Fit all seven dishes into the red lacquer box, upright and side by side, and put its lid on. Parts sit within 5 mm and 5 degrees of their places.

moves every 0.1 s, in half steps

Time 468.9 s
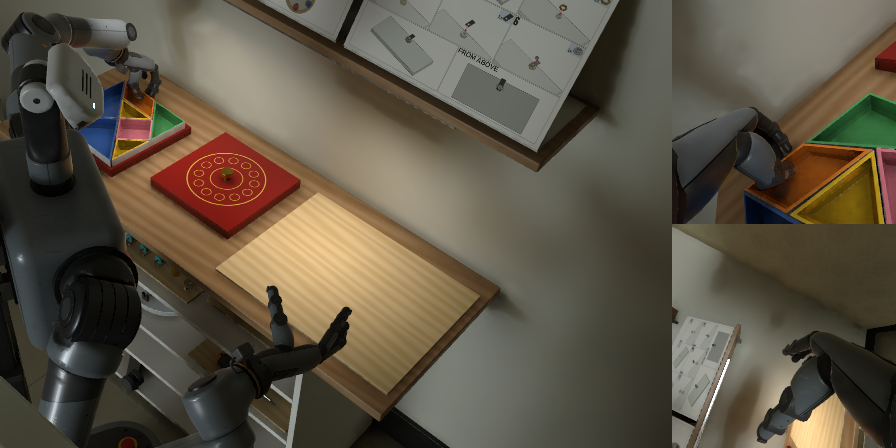C545 R515750455513487598595530491096t517487622i529606623m506607625r482607621e420812409 L416842705506600498427503432018t516470623i525435624m506436624r487459560e374750617

L506468490498498501500t500515500i501486500m500485500r500501506
L520460477495492504500i501491500r500500504
L533456462493486508500
L542460449492482511500r500500501
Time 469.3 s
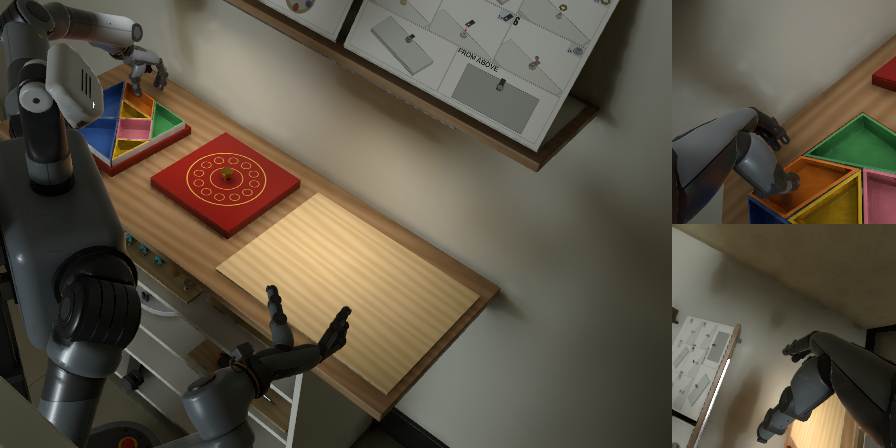C545 R514750455513486598595530491096t517487622i529606623m506607625r482607621e420812409 L420834700503600495431498428046t516484623i526422625m506422624r487460566e372739616

L547470440492480511500r500500501
L555476434491478509500
L559482429490474507500
L561486424490472507500
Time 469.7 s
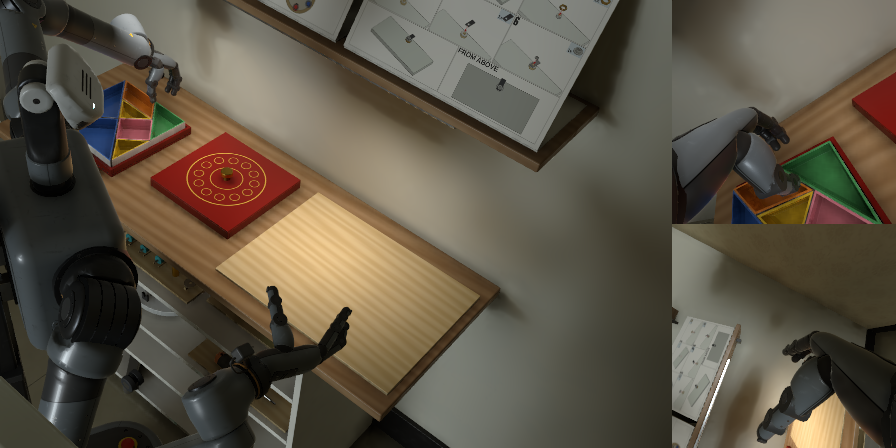C545 R515750455513486598595530491096t517487622i529606623m506607625r482607621e420812409 L431828686497599488444488418047t516485623i526421625m506421624r487460566e370730613

L569488414492470506500
L577488406494466505500
L580492399497464504500
L580496398503464501500
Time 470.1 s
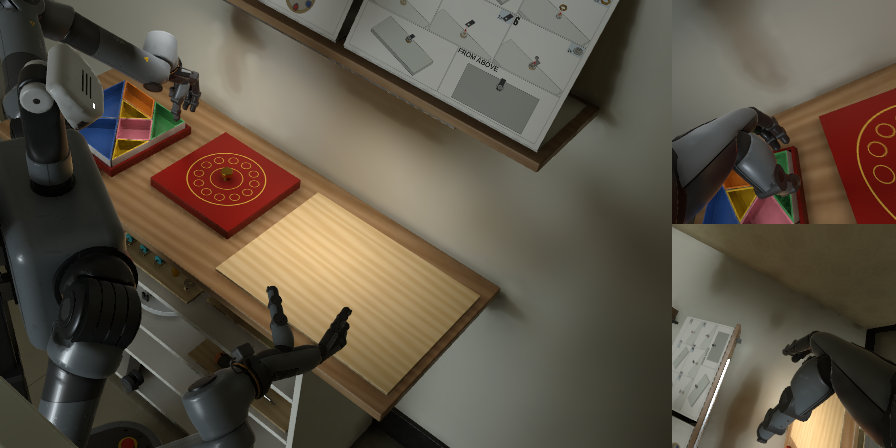C545 R515750455513486598595530491096t517487622i529606623m506607625r482607621e420812409 L447826665496598483466482407047t516485623i526421625m506421624r487460567e370729612

L581502395507464501500
L579506396511466499500
L575512402515468499500
L567518413515470499500
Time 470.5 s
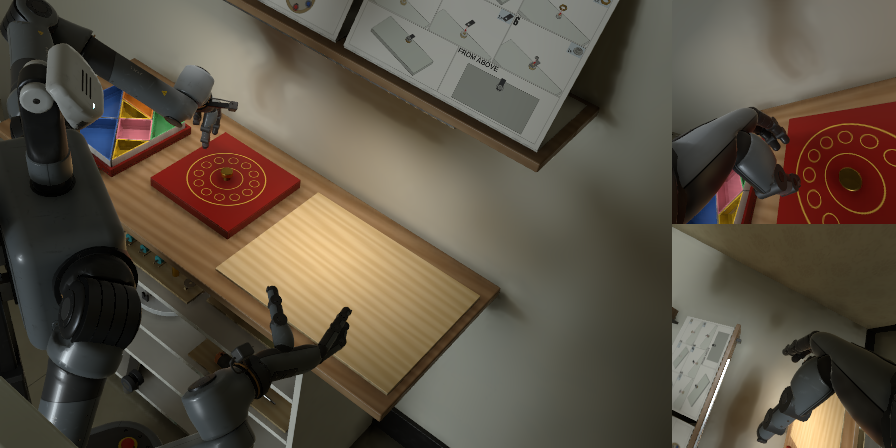C545 R515750455513487598595530491096t517487622i529606623m506607625r482607621e420812409 L464827644499600491491491401047t516485623i526421625m506421624r487460567e376743618

L553522430513476500500e554584516
L539522448510482502500
L525516468507490501500
L510514484503496501500
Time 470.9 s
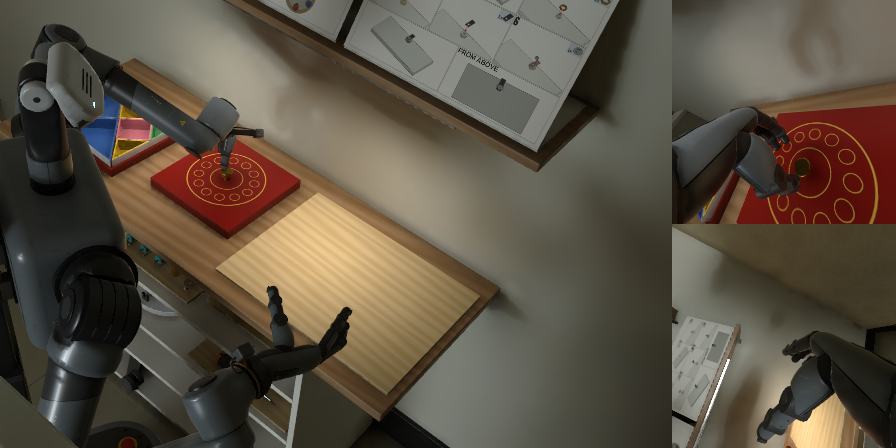C545 R515750455513487598595530491096t517487622i529606623m506607625r482607621e419812409 L473830632500600499505499400047t516485623i526421625m506421624r487460567e387758620

L502508495
hold
hold
hold
L500506500
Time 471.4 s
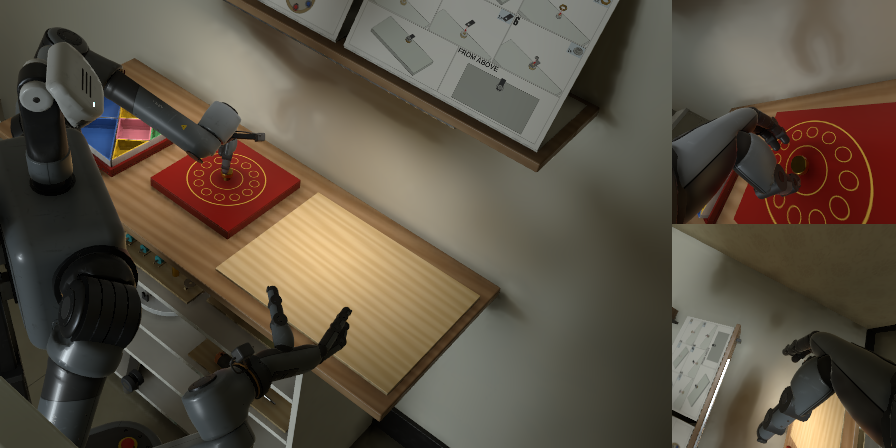C545 R515750455513486598595530491096t517487622i529606623m506607625r482607621e419812409 L473832631499600499506499400047t516485623i526421625m506421624r487460567e387759620

L499512498
L499522498500498500500
L499530498
L499534498
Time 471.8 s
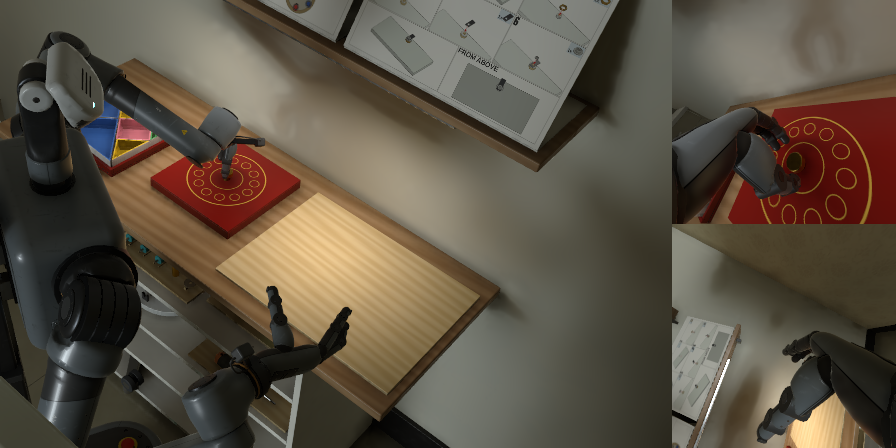C545 R515750455513486598595530491096t517487622i529606623m506607625r482607621e419812409 L473836631499600499506499400047t516485623i526421625m506421624r487460567e388762620

L500532496502500499500
L501524497
L499514498
L499506498
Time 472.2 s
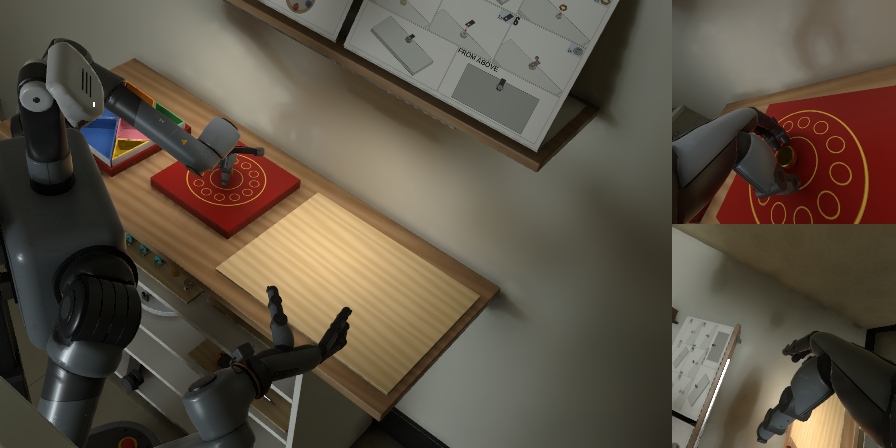C545 R515750455513487598595530491096t517487622i529606623m506607625r482607621e419812409 L473841631500600500506500400047t516485623i526421625m506421624r487460567e389765619

hold
hold
hold
Lt501495500i500505500m500505500
hold
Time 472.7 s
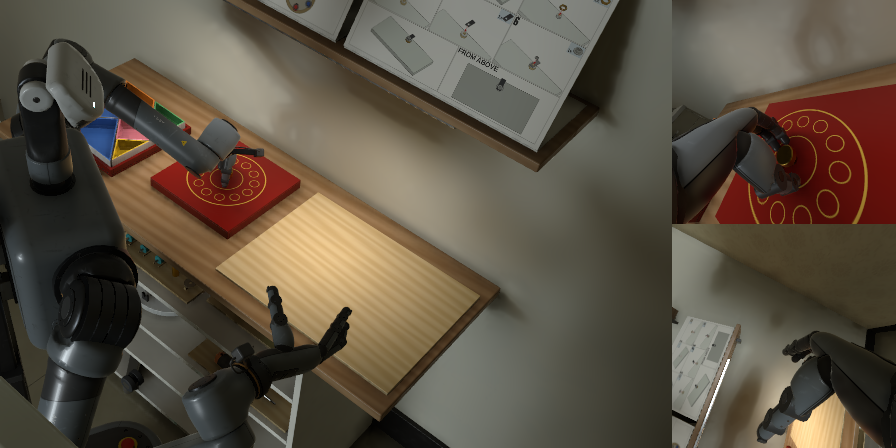C545 R515750455513487598595530491096t517487622i529606623m506607625r482607621e419812409 L473841630500600500506500400043t517483623i526424625m506424624r487460567e389765619

Li500505500m500505500
Lt500497500i499505500m500505500
Lt500497500i499505500m500504500
Lt500497500i499506500m500504500
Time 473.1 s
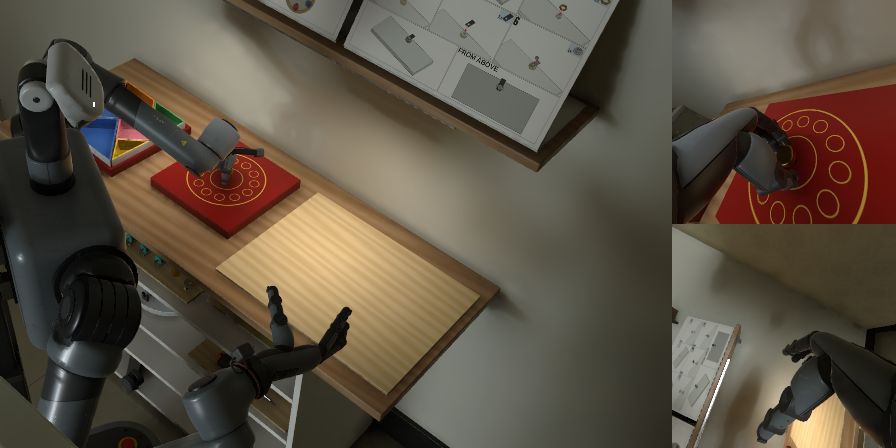C545 R515750455513486598595530491096t517487622i529606623m506607625r482607621e419812409 L473841631500600500506500400032t517479623i526430625m506430624r487460567e389765619

Lt500497500i499506500m500504500
Lt500497500i500503500m500504500
L500500500t500497500i500500499m500505500
Lt500496500m500504500
Lm500505500
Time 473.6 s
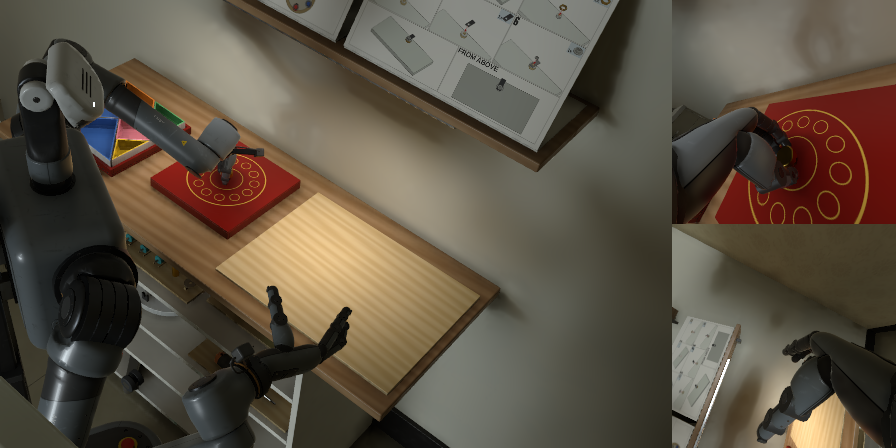C545 R515750455513486598595530491096t517487622i529606623m506607625r482607621e419812409 L473841631500600500506500400025t517475623i525432624m506436624r487460567e389765619

Lt500501500m500505500
Lt499500500i500499500m500499500
Lt501484496i499506499m500506497r500500499
L500500500t503470490i499514497m500513494r500500497
Lt503474492i499512497m500512495
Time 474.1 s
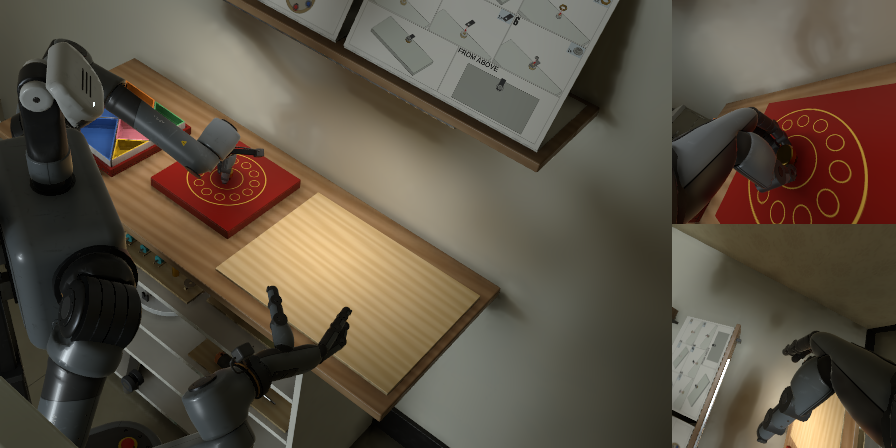C545 R515750455513487598595530491096t517487622i529606623m506607625r482607621e419812409 L473842631500600500506500400016t517469622i525432624m506440623r487460565e389765619

L500494500i499514496r500500497
L500490500t503478492i499516495m500509495r500500497
L500482500t503475490i498519494m500512495r500500497
L500472500t504474490r500500497
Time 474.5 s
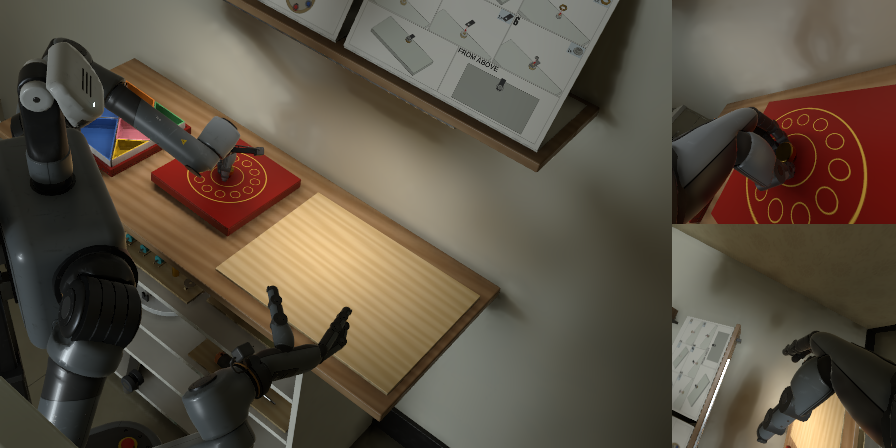C545 R515750455513487598595530491096t517487622i529606623m506607625r482607621e419812409 L473840631500600500506500400013t516468622i525432624m506443623r487460561e389764620

L498462501i498519494r500500497
L496450502t505470487i498522493m500510495
L488448508t506467484i498524491m500510494r500499498
L476452516t506465483i498525491m500511494
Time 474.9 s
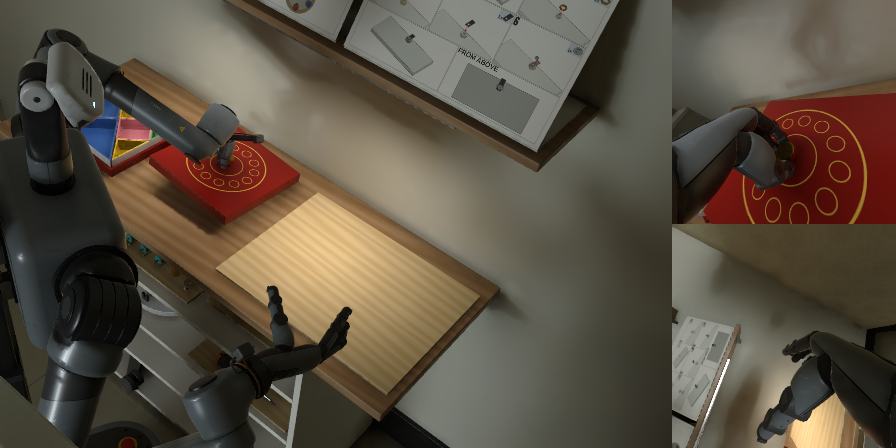C545 R515750455513487598595530491096t517487622i529606623m506607625r482607621e419812409 L472831632500600500506500400011t516467622i525432624m506446622r487459558e386759620

L463460524t506464482i498527490m500512494r500499499
L452468534r500499499
L438478543500502500500i498528490r500499499
L428486548
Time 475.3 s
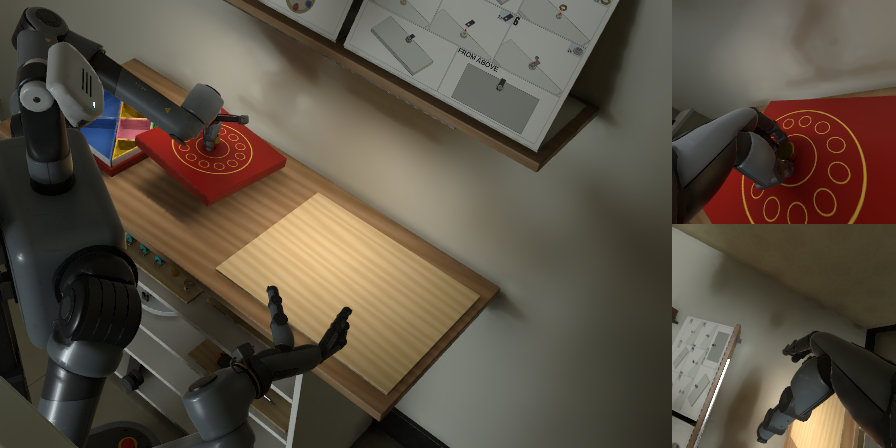C545 R515750455513486598595530491096t517487622i529606623m506607625r482607621e419812409 L462825639500600500506500400010t515466622i525432625m506447622r487458557e377745618

L421490553
L417494553t507465482i498526490
L417496553501502502500
L417496553
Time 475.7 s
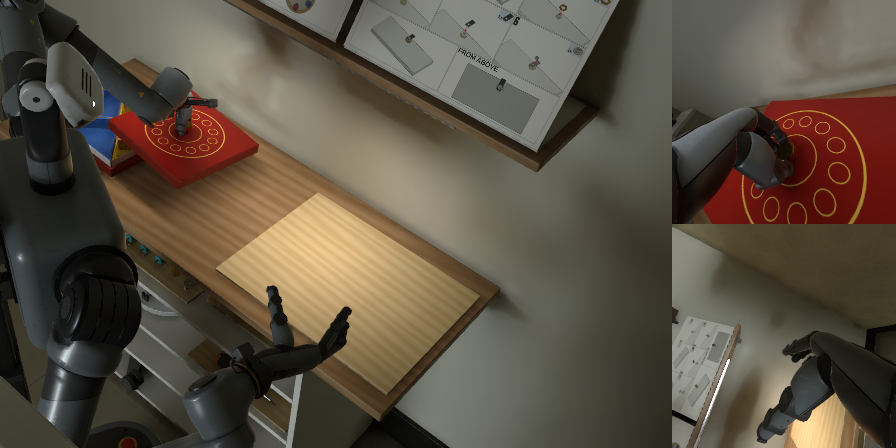C545 R515750455513486598595530491096t517487622i529606623m506607625r482607621e420812409 L444824650500600500505500400010t515466622i525432625m506447622r486458557e370726611

L419496552500502500500t508465483i498526491m500510495r500499500e485444465
L418498555
L419498554
L417500553
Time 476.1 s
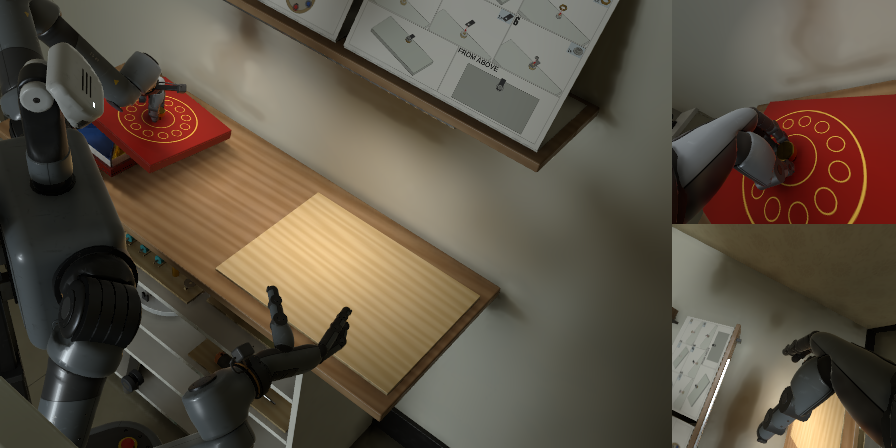C545 R515750455513486598595530491096t517487622i529606623m506607625r482607621e420812409 L426824662500600499504499400010t516466622i525432625m506447622r486457557e367715604

L420500551500502500500
L422504551
L432506544
L440508537
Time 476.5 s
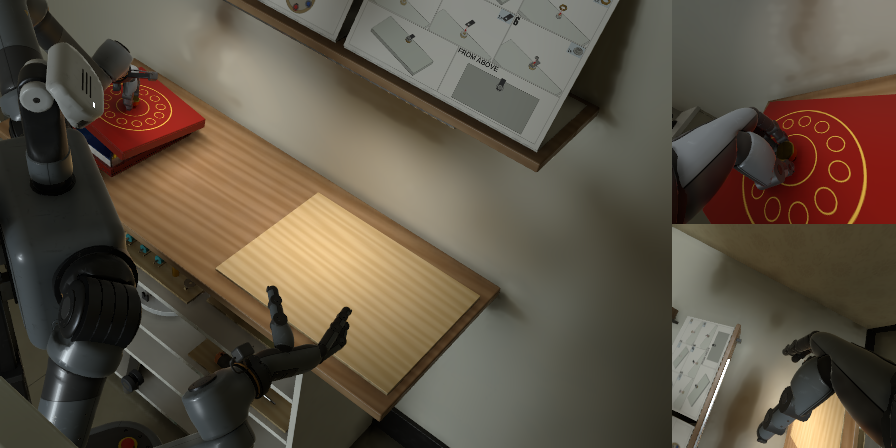C545 R515750455513487598595530491096t517487622i529606623m506607625r482607621e420812409 L410825672500600499503499400010t516466622i525432625m506447622r486457557e367712602

L454510529
L469510519500500500500i498526490m500509495
L483508510
L491506504
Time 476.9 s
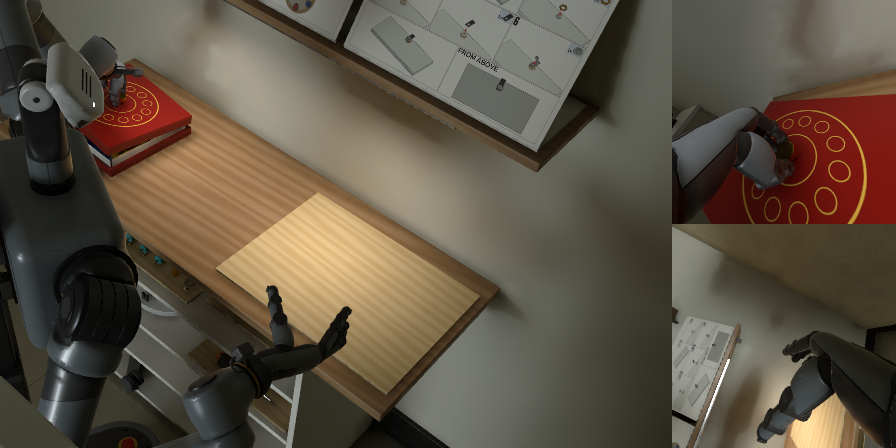C545 R515750455513487598595530491096t517487622i529606623m506607625r482607621e420812409 L402828677500600499503499400010t516466622i525432625m506447622r486457557e366714603

L498502501
Lm500508496
L500498500
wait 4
L499496498
hold
hold
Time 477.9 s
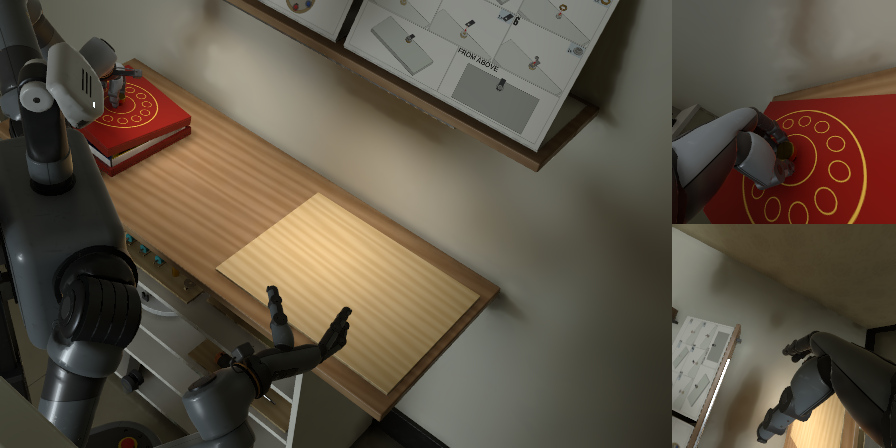C545 R515750455513487598595530491096t517487622i529606623m506607625r482607621e420812409 L402829677500600499503499400010t516466622i525432625m506447622r486457557e366714603

hold
L498498496501500497500i498527490m500507497
L497500495501498493500
L495500494503496488500
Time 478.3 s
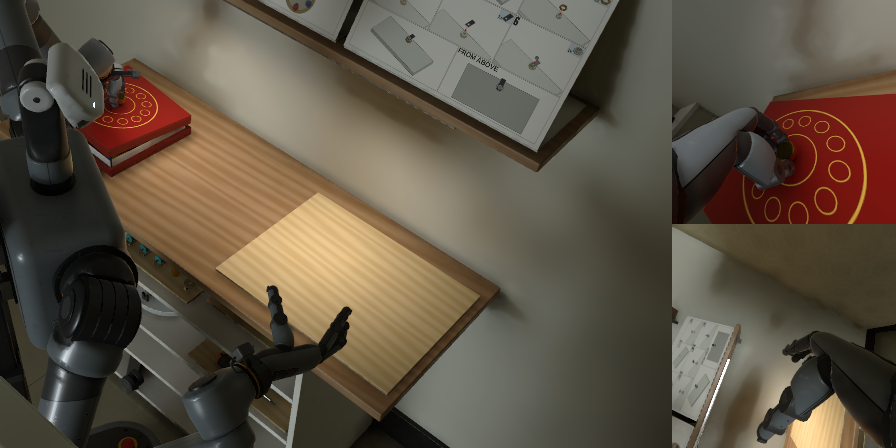C545 R515750455513487598595530491096t517487622i529606623m506607625r482607621e420812409 L402829677503600500504500400010t516466622i525432625m506447622r486457557e365714603

L492502493505496487500
L494502492503498488500
L497502493502498490500
hold
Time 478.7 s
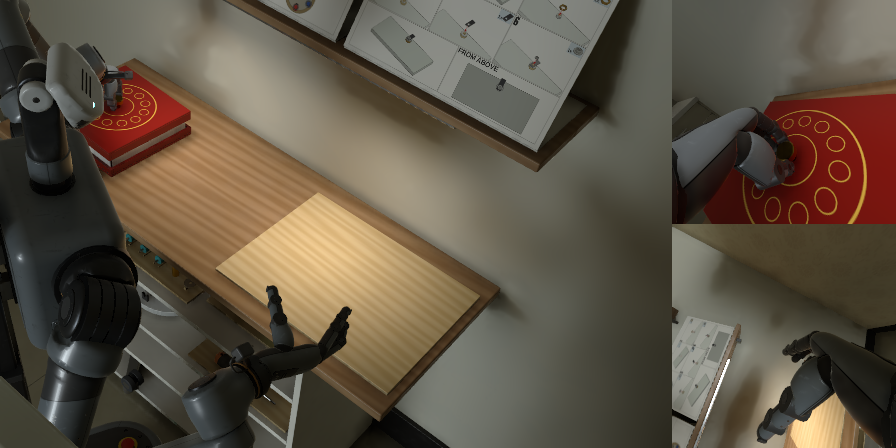C545 R515750455513487598595530491096t517487622i529606623m506607625r482607621e420812409 L401830676511599503506502400010t516466622i525432625m506447623r486457557e362715601

L499498498499500498500
hold
hold
L499500498t508465483i498527489m500506498
L501504497
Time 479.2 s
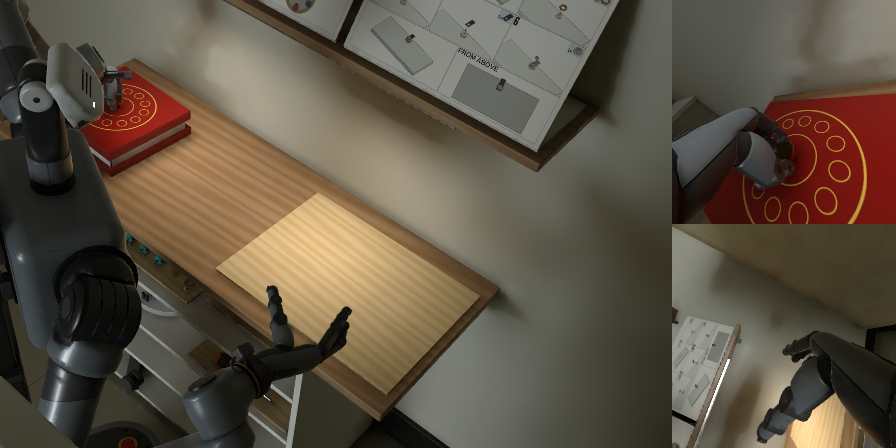C545 R515750455513487598595530491096t517487622i529606623m506607625r482607621e420812409 L401830676512599502506501400010t516466622i525432625m506447623r486457557e362715601

L502508499
L501512502i498529488m500505498
L500516500
L501518497
